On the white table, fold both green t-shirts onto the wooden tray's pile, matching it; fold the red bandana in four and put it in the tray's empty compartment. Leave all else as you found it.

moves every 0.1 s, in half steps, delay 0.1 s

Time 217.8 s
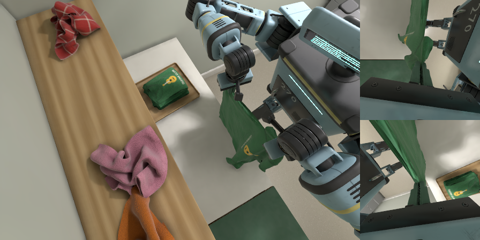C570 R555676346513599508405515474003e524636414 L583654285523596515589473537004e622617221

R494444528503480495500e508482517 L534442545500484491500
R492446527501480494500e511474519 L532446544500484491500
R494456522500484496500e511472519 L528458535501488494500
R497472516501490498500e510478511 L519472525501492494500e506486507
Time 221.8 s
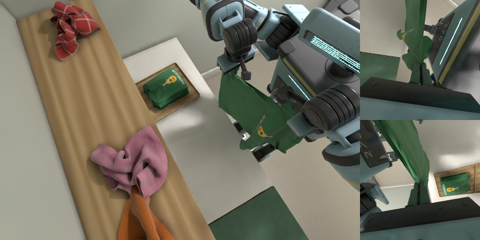C570 R553659354517598511413520456003e527628420 L593638298528594520579466551004e623606228

hold
hold
hold
hold
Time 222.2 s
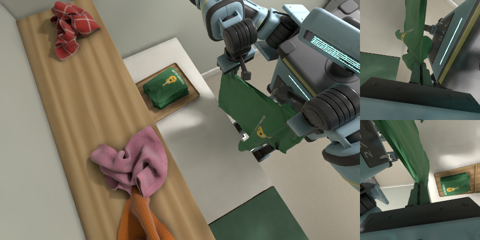C570 R553659354517598511413520456003e527628420 L593638298528594520579466551004e623606228

hold
R491510496 L490508493497500501500
R481522489498498504500 L480520486496500505500
R473534483497498505500 L472530480495502506500
R470540479495498506500 L466536478494502508500
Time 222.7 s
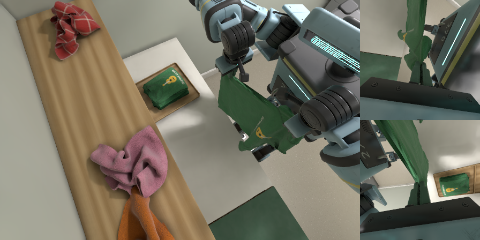C570 R552662353516598511413519455003e527630419 L591640297526595518580468551004e622607228

R468542478495498506500 L465538477494502508500
R467540480495496506500 L465538477493502510500
R465540479495496506500 L465540477493500510500e495510496
R466540478496498509500 L465540477493500510500
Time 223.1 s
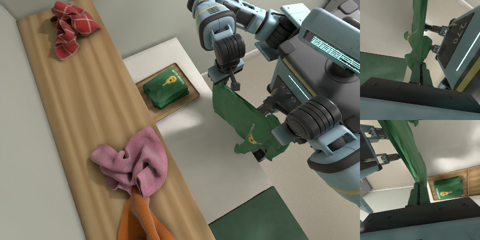C570 R545670349512599508413514453003e525634418 L583648292521597514582475551004e620610227

R466540478496498509500 L463538476493500510500
R466540478495498506500 L464540474494500508500
R466540478495498506500 L465538477494500508500
R466540478495500506500 L465538477494500508500
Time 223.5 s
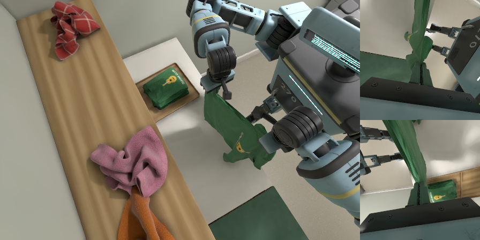C570 R538679344507600505413508451003e524639416 L576657287515598509584483552004e619614225

R466538478495498506500e496514494 L465538477493500510500
R466538478497498507500e496510489 L465538477493500510500
R465538477496500509500 L465540477496500509500
R465538477495500506500 L465540475496500509500
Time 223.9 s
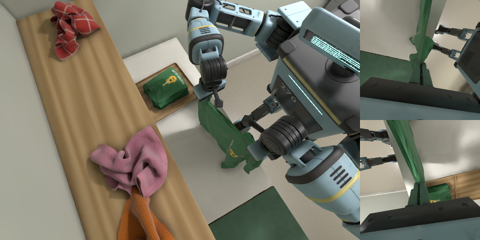C570 R532686340503600502413504450003e523642414 L569664283509599505585490552004e617617225

R465538477495498506500 L465538475494500508500e495512497
R466538478497498507500 L465538477494500508500e494510499
R466538478497500507500 L465538477494498508500
R466538478495500506500 L465540475494498508500
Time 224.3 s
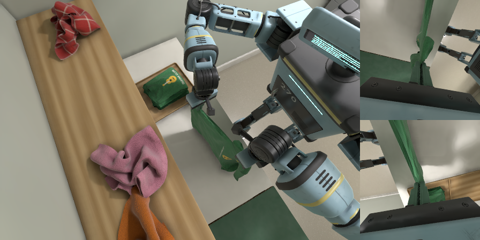C570 R523695334498600499414497450003e522646412 L560674277503600501585497552004e615621224

R465538477495498506500 L465538477496500509500
R466534478497498507500 L466536478496500509500
R473526483497500505500 L475528482496500509500
R482518487497500505500 L484520486
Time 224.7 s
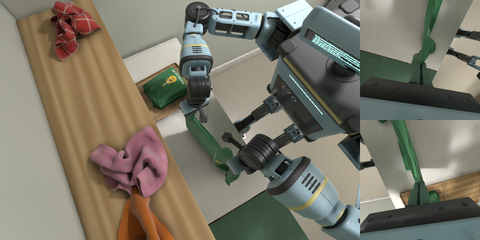C570 R516703329493600496414492449003e521650409 L553682272497600498585504553004e613625223

R491510496 L492510494
R498504499 L496504498497500501500
hold
hold
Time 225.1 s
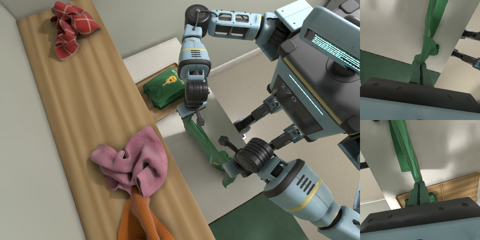C570 R514706328491599495414490449003e521651408 L551685270495600496585507553004e613626223

hold
hold
hold
hold
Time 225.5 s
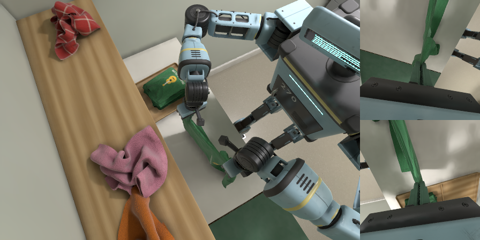C570 R514706328491599495414490449003e521651407 L551685270495600496585507552004e613626223

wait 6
R492508494499500502500 L490508493498500504500
R483518490496498505500 L480520486497500505500
R475528484495498506500 L472532480494500508500
R469530481494498508500 L466538478492502512500
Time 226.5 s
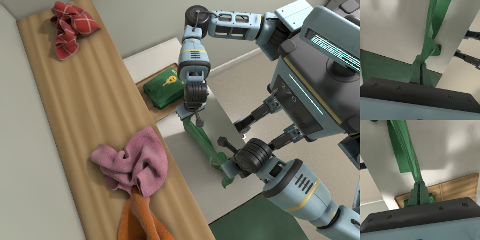C570 R512708326490599494415488449003e521652407 L549687269493600495585509552004e612627223

R470532479495498511500 L465540477492502512500
R470532479495498511500 L465540477492502512500
R470532479493498510500 L465540475491502514500e492510503
R469532481493498510500 L465538477491502514500e492512503
